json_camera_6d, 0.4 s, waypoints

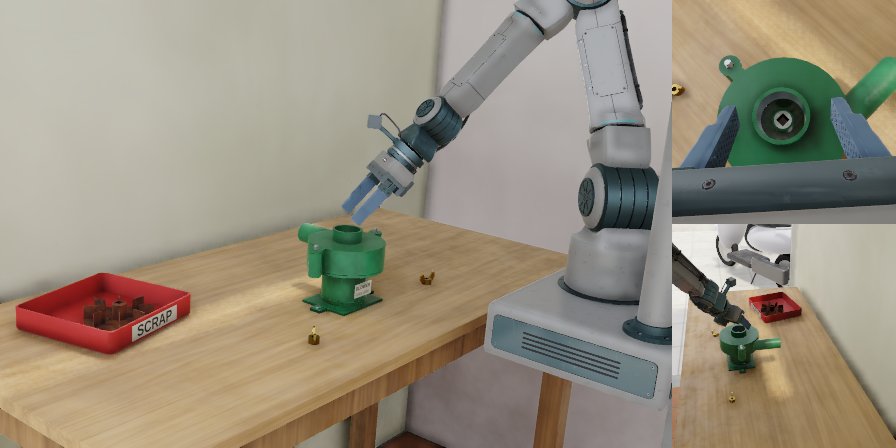R 33 -24 1623, -68 73 7, -19 -27 94, 76. Base. Camera 574, 6 -96 -26
{"arm": {"position": [0.033, -0.024, 1.623], "rotation": [-0.707, -0.630, -0.321, -0.190, -0.269, 0.944], "gripper": 0.076}, "base": [0.000, 0.000, 0.000]}

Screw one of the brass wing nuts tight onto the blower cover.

{"arm": {"position": [0.093, -0.032, 1.670], "rotation": [-0.829, -0.422, -0.368, -0.273, -0.269, 0.924], "gripper": 0.060}, "base": [0.000, 0.000, 0.000]}
